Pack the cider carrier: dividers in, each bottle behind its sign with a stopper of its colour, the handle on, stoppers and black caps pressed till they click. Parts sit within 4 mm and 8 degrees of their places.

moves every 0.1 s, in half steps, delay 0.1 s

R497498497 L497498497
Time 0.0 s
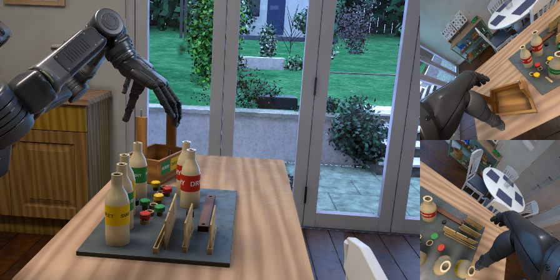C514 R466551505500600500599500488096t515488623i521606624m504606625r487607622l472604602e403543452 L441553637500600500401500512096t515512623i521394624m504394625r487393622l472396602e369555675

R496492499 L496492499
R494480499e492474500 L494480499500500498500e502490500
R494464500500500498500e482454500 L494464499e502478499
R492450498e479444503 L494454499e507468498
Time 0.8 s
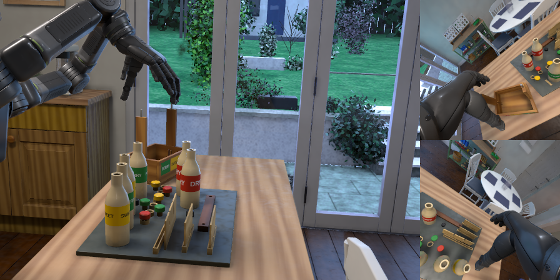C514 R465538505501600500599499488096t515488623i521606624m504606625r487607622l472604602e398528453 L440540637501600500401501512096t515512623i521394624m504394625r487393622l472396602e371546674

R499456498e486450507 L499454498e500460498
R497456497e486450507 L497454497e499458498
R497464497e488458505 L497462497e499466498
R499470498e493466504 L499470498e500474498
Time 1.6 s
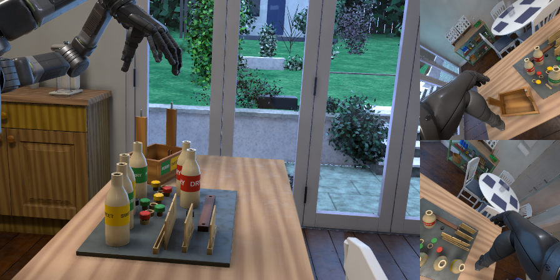C514 R466522505500600500599500488096t515488623i521606624m504606625r487607622l472604602e393509455 L440524637500600500401500512096t515512623i521394624m504394625r487393622l472396602e371530672

R499460498e492454506 L499458498e505468495
R499462498e492456506 L500462498e508470494
R499470498e495464505 L500470498e509476496
R499480498500500500500e498472501 L499480498e505484497
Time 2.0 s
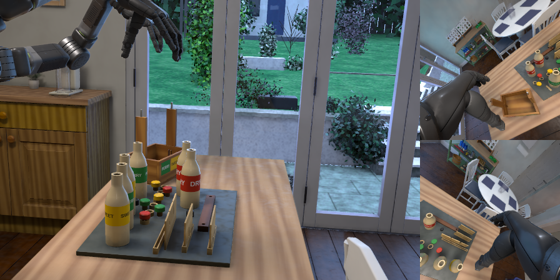C514 R466515505500600500599500488096t515488623i521606624m504606625r487607622l472604602e391500456 L440516637500600500401500512096t515512623i521394624m504394625r487393622l472396602e372523671

R499492498e499484498 L497490497500500500500
hold
hold
hold
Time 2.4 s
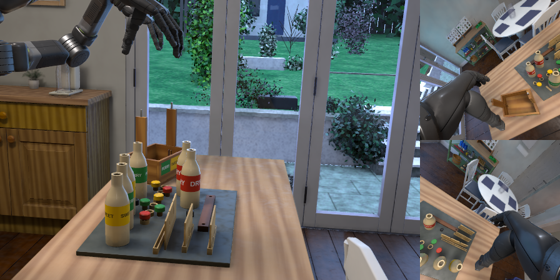C514 R466513505500600500599500488096t515488623i521606624m504606625r487607622l472604602e391496456 L441514637500600500401500512096t515512623i521394624m504394625r487393622l472396602e372521671

hold
R498496475500504500500
R497496448500510500500
R497496421500516500500
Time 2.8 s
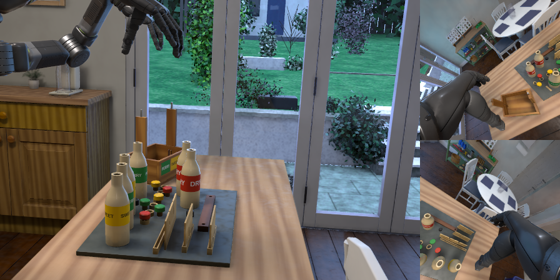C514 R466513502500600500599500486096t515488623i521606624m504606625r487607622l472604602e390496455 L441514637500600500401500512096t515512623i521394624m504394625r487393622l472396602e372521671

R497498406500518500500
R496498402500518500500
R494498402500518500500
R492496403500520500500
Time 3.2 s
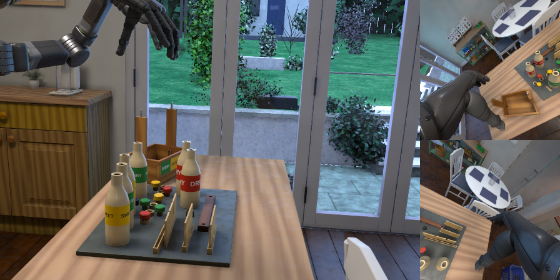C514 R466513483500600500596500473096t515488623i521606624m504606625r487607622l472604602e386497446 L441514636500600500401500512096t515512623i521394624m504394625r487393622l472396602e372521671

R489498404500520500500
R489498406500518500500
R487498412500516500500
R489498431500512500500
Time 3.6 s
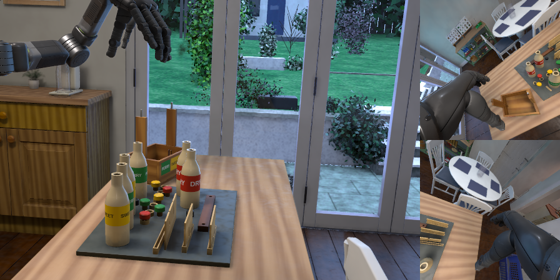C514 R465513463500600500592500460096t515488623i521606624m504606625r487607622l472604602e380498438 L441514637500600500401500512096t515512623i521394624m504394625r487393622l472396602e372521671

R491498452500510500500
R495496478
R496496493
hold
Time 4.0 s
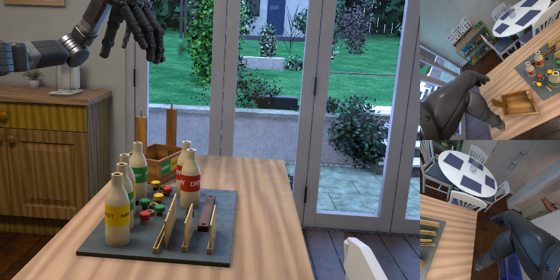C514 R464513454500600501589501455096t515488623i521606624m504606625r487607622l472604602e378499434 L441514636500600500401500512096t515512623i521394624m504394625r487393622l472396602e372521671

hold
hold
hold
R497496497
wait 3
B501496498
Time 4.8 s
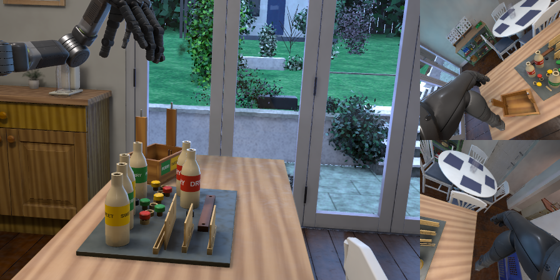C514 R463512454500600500589501455096t515488623i521606624m504606625r487607622l472604602e377499434 L441514637500600500401500512096t515512623i521394624m504394625r487393622l472396602e372521671

B503484492
R496498493 B505469485
R496502483 B507457480
B508452478
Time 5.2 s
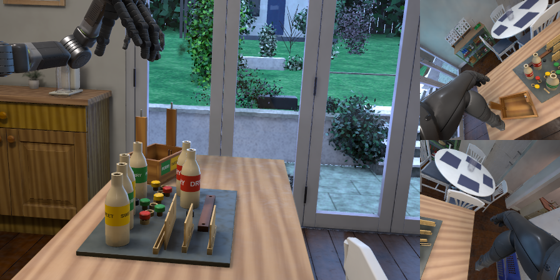C514 R461512447500600499588500453096t515488623i521606624m504606625r487607622l472604602e375499426 L443515630500600499401500514096t515512623i521394624m504394625r487393622l472396602e376521663

B508456480
B506468485
B503484492
R497488528496500499500 L498504526
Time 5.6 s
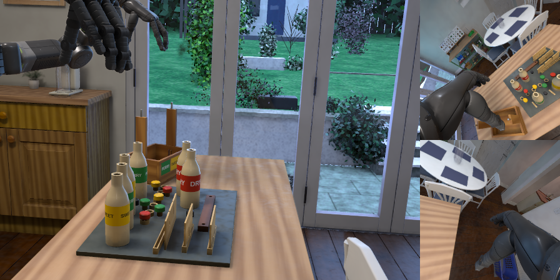C514 R456514414500600502585501448096t515488623i521606624m504606625r487607622l472604602e369499405 L449513598500600501402500520096t515512623i521394624m504394625r487393622l472396602e383521642

hold
R499496506
hold
hold
